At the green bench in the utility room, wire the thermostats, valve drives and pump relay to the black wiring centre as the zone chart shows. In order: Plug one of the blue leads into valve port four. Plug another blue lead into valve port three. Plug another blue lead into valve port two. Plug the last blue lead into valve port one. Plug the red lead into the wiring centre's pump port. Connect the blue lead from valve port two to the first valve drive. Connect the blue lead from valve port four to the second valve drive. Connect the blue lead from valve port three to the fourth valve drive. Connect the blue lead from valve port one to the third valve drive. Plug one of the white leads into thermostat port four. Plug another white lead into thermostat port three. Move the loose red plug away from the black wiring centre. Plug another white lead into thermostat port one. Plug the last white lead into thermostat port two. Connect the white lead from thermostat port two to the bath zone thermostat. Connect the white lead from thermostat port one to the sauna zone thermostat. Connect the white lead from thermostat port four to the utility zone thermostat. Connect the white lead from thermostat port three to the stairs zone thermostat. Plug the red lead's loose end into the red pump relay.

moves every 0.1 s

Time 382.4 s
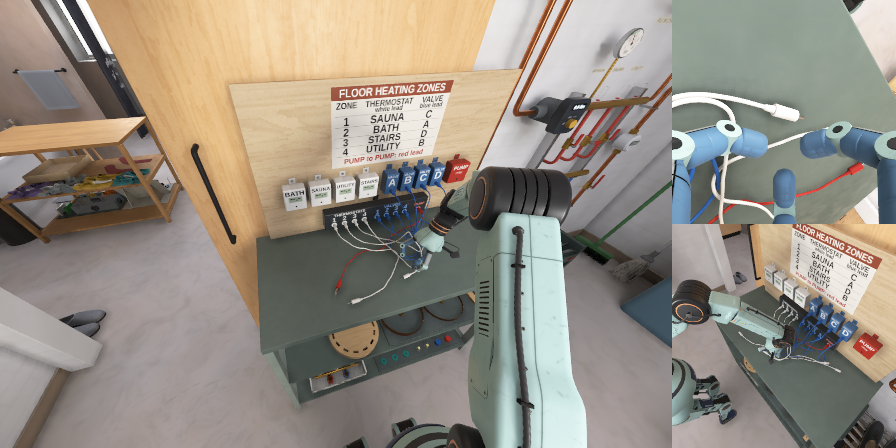C542 R566655375460589480420455461028t500478633i519511632m481511633e567549322

R502513498501498500500
hold
hold
hold
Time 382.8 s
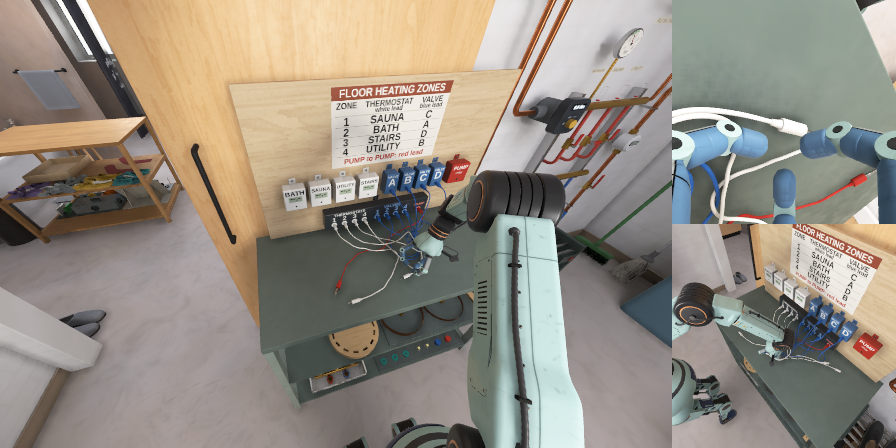C542 R567660375461590479421456458028t500478633i519511632m481511633e568551323

Rt500508502
Rt500508506
Rt500514499
Rt500519490
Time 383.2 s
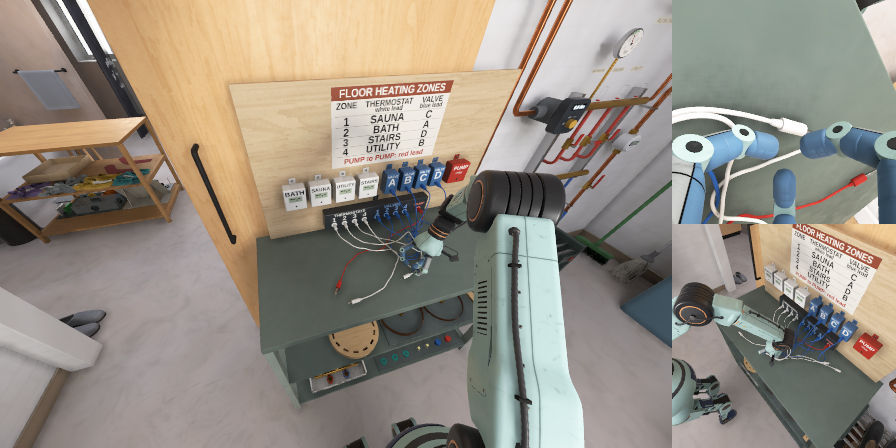C542 R567660375461590479421456458020t500489635i519511632m481511633e568551323

Rt500520489
Rt500518487
Rt500516486
Rt500515485
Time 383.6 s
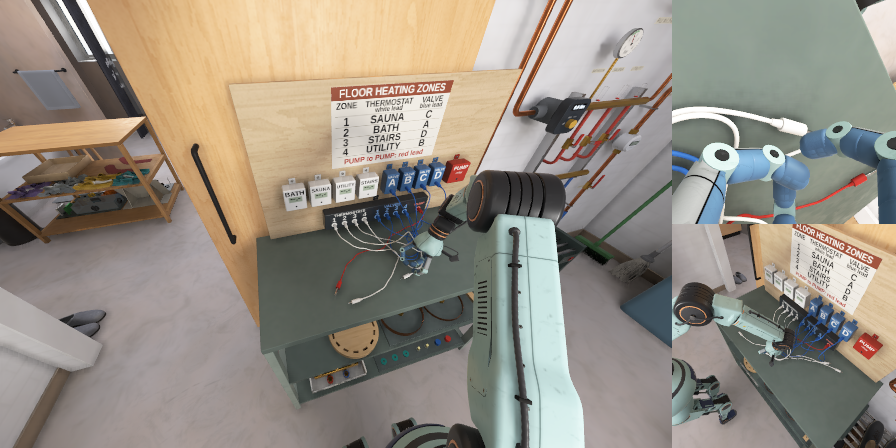C542 R567660375461590479421456458022t500513618i519511632m481511633e568551323

Rt500514484
Rt500512485
Rt500508490
hold
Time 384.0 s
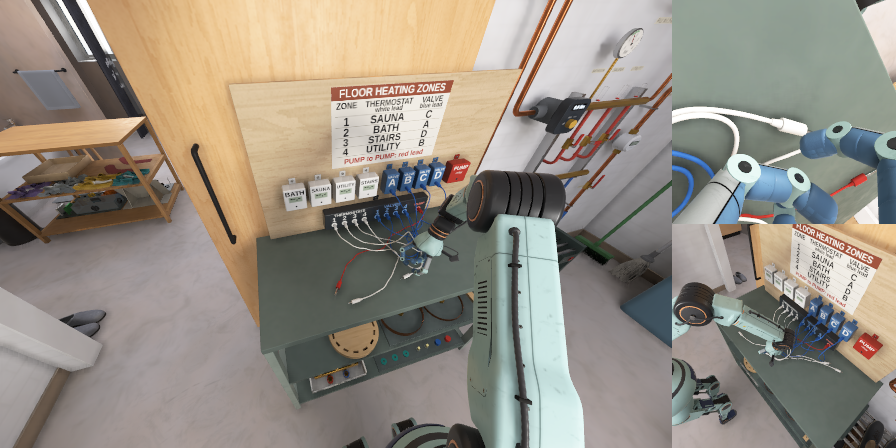C542 R567660375461590479421456458031t500527601i519511632m481511633e568551323

R500501500
R498506497t500501500
R497512494
R497515494t500501501
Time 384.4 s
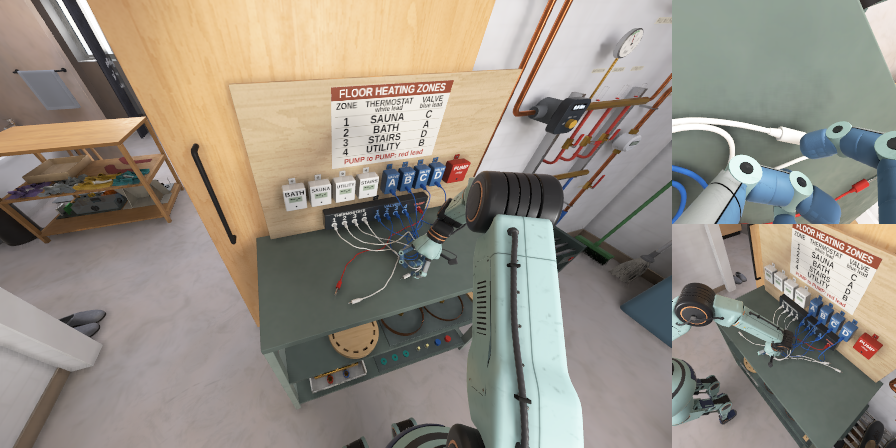C542 R566663373461590479421456458032t500528601i519511632m481511633e568551323

R497515496500501499500
R499513499t500500501
R500511500500500500500
R500506500
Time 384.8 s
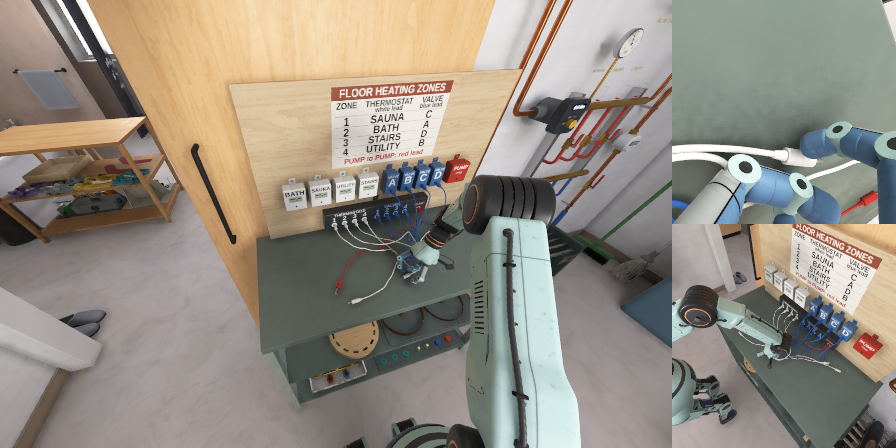C542 R565669373461590479420456459032t500528602i519511632m481511633e568554325

hold
R500500500
hold
Ri494496502m506496502
hold
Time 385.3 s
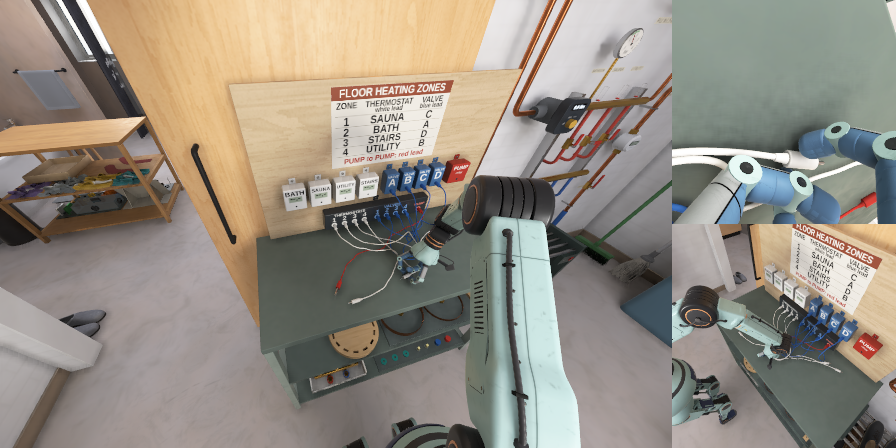C542 R565669373461590479420456459029t500528602i517510634m483510634e568554325

Ri492495499m508495499
Ri491494497m509494497
Ri490494495m509493495
Ri490494494m509492494
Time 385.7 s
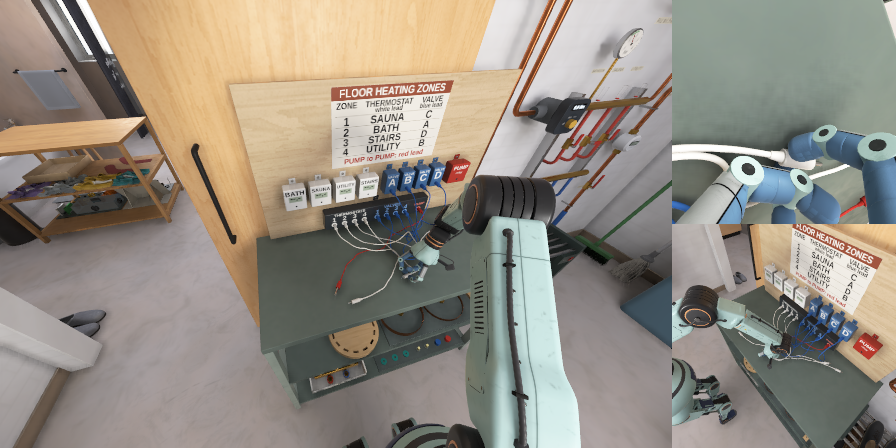C542 R565668373461590480420456459021t500528602i512506633m488507634e568554325

Rt500500499i489495494m510493493
Rt500500497
Ri490498495m510497494
Rt500500499
hold
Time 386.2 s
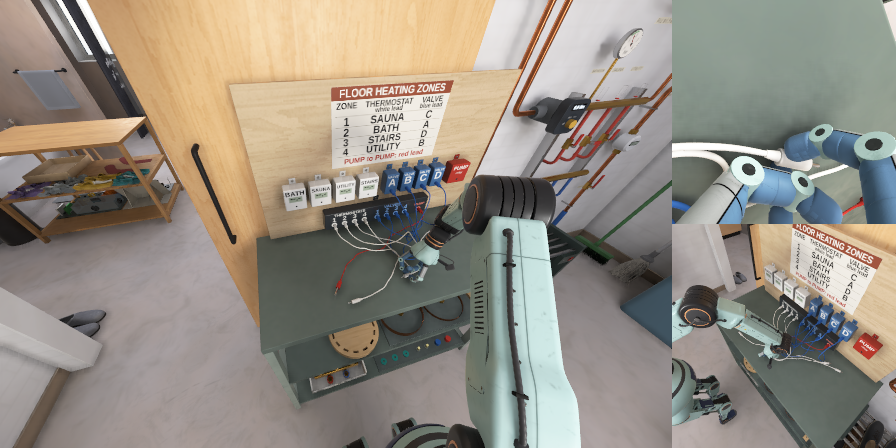C542 R565668373461590480420456459019t500528600i511503633m488504633e568554325

Rt500500501
hold
R500501500
R500497500
R500491500
R500486500
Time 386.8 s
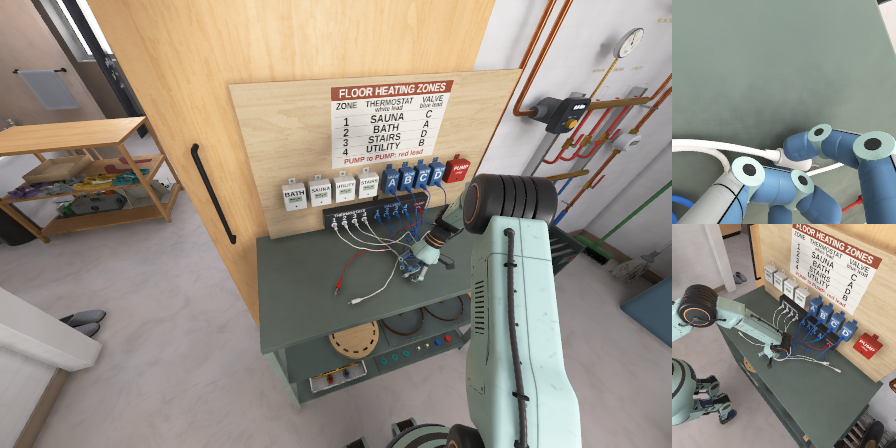C542 R565666372461590480420456459018t500528601i511502633m488503633e567553324

R500484500
R500485500
R500488500
R500493500
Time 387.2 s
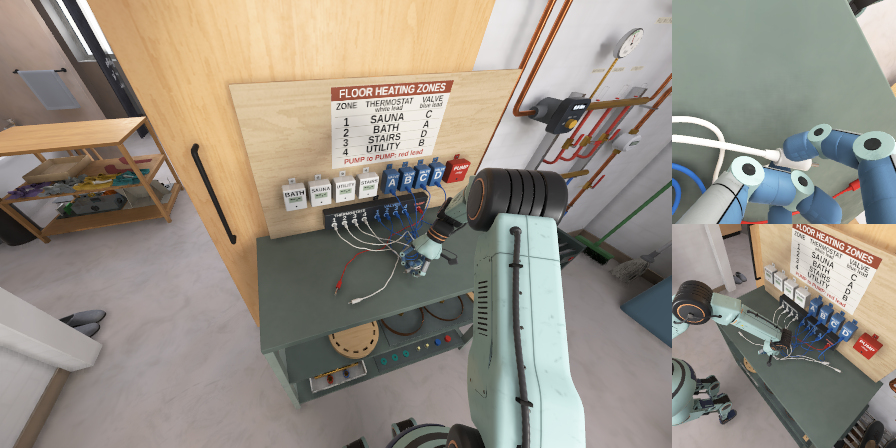C542 R565660373461590480420456459019t500528601i511502633m488503633e567549322

hold
hold
R496492502500502500500
R492483503500504500500
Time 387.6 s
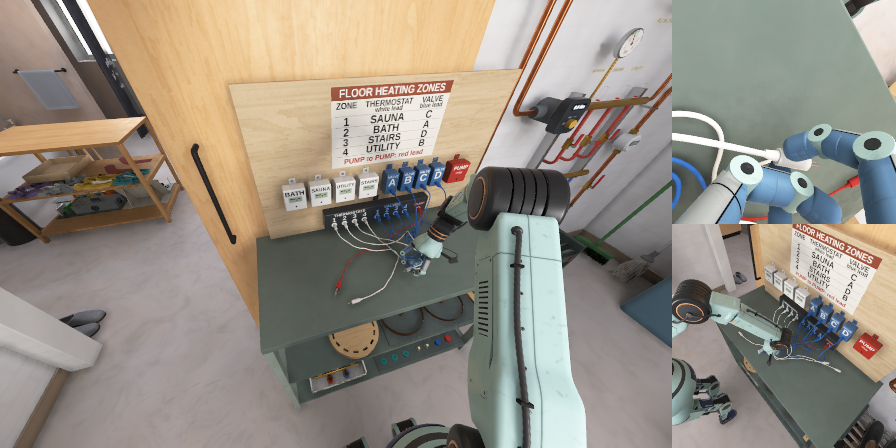C542 R565658373461590480420456460018t500528601i511502633m488503633e566548321

R487473504500507500500
R483466505500509500500
R481462506500509499500
R481461506500509499500
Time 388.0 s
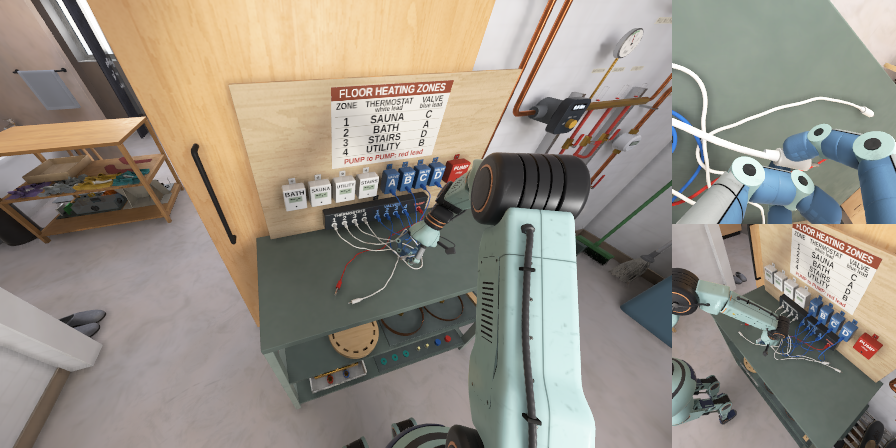C542 R558645375460590485415457469019t500528601i511502633m488503633e562540316

R481461506500510500500
R481462506500510500500
R478464507500511500500
R474468508500513500500
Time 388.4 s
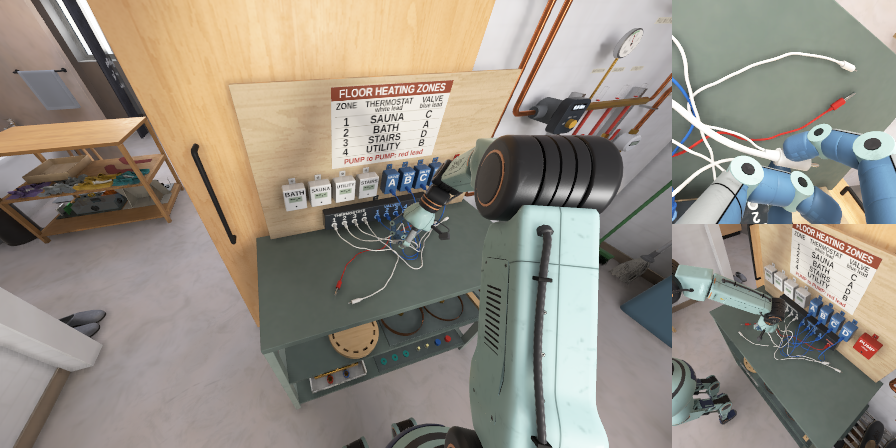C542 R549628378459591492411458483019t500528601i511502633m488503633e557531308

R468474510500516500500
R463481511500519500500
R461490511499520499500
R460497511499521499500
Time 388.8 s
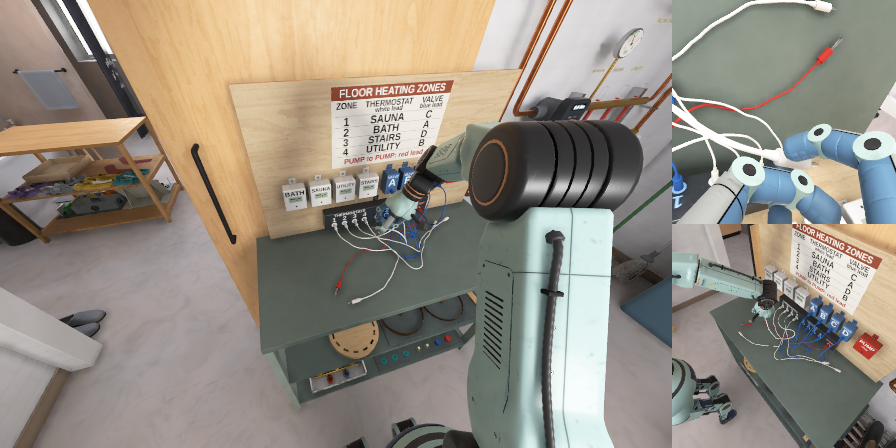C542 R534620383459591503409459508018t500528601i511502633m488503633e550526303

R458499513500521499500
R458500512501521499500
R458500512500521499500
R459500512500521500500
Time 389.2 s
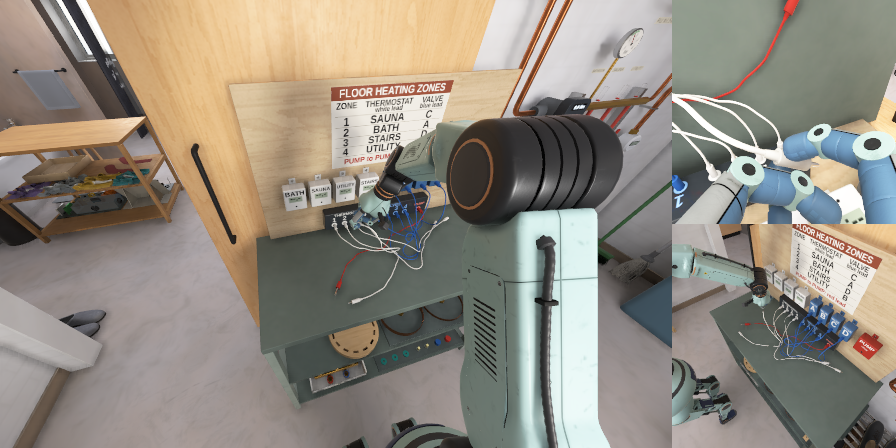C542 R515619389463592515416460536018t500528601i511502633m488503633e542525301

R458500512500521500500
R458500512500521499500
R457500512500522499500
R457500513500522499500
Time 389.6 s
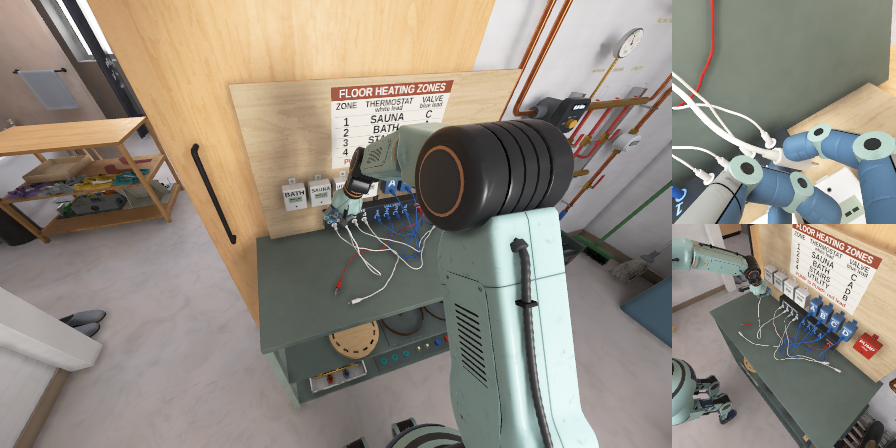C542 R497619395471592525431461561018t500528601i511502633m488503633e534527302

R457500513500522499500
R457500513500521500500
R458500512500521500500
R459499512500521500500
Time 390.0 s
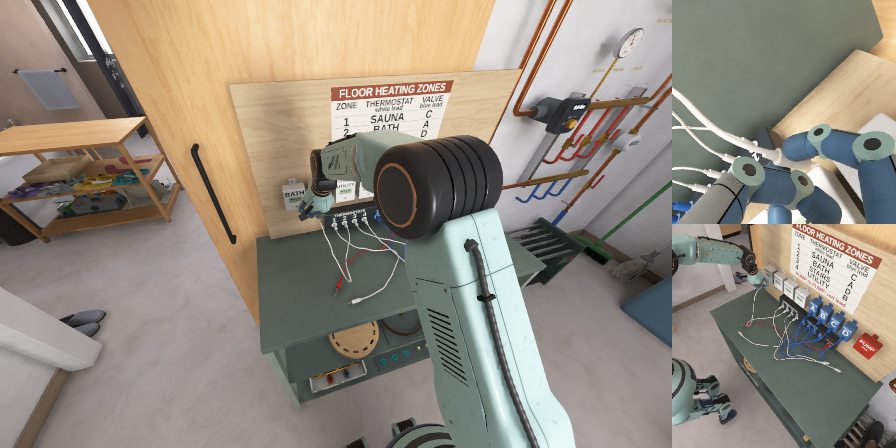C542 R479619401481593532453462580018t500528601i510502633m488503633e524532305

R460502512500520500500
R465506512500517500500
R478513509500511500500
R491516506
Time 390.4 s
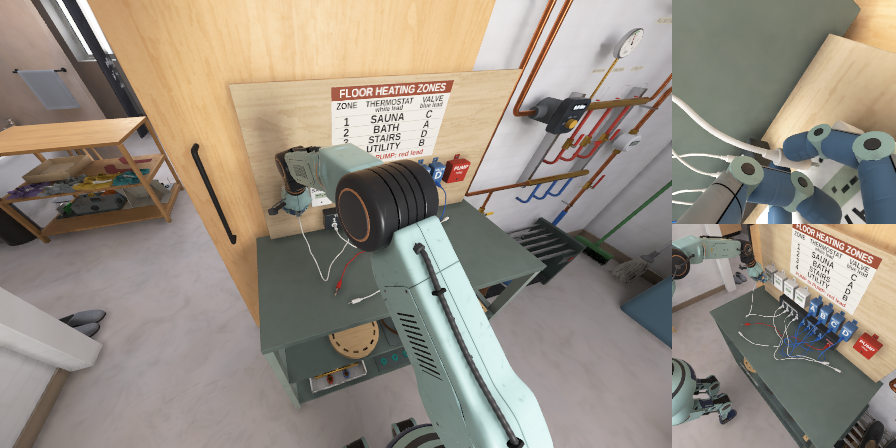C542 R465622406489593535473463589018t500528600i510502633m488503633e514542310

R499511503
hold
hold
hold
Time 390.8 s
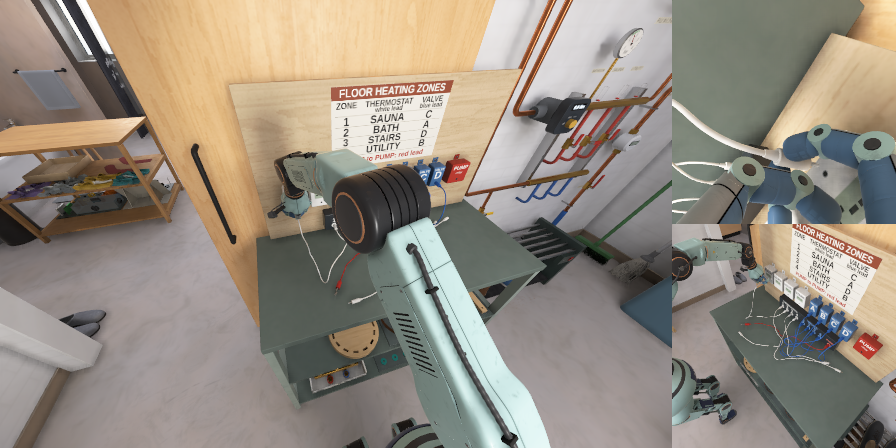C542 R465625406489593536474463589018t500528601i510502633m488503633e513544312

hold
R502500503
R503499506
R502499508
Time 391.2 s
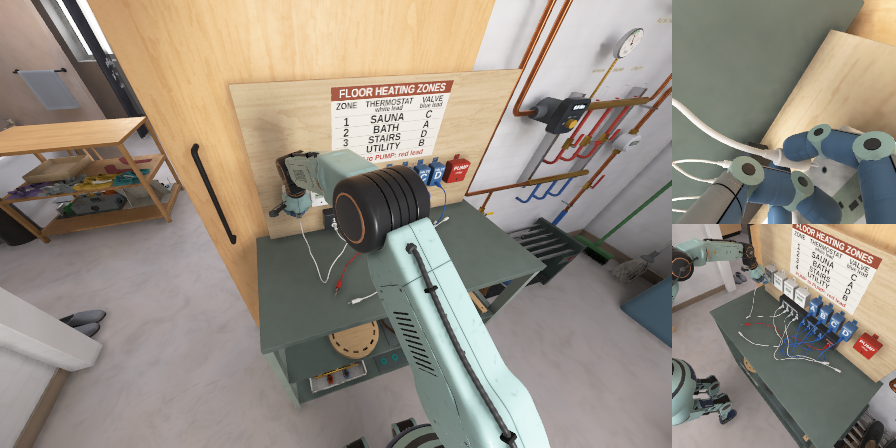C542 R465625408489593536474463589018t500528601i510502633m488503633e513544312

R501499508
R499499506
R498497505
R497498505
